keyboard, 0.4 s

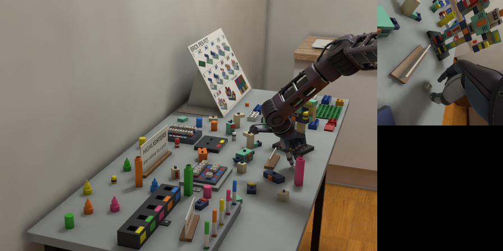R 326 702 1616, 26 96 -14, 46 0 89, 17, tips 13 19 104, 13 61 106, 5 36 62, -8 33 56, -18 33 50. Base. Camera 1519, 0 35 94, 100 -1 0

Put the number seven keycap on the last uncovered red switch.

> f19 w2 q1 x1
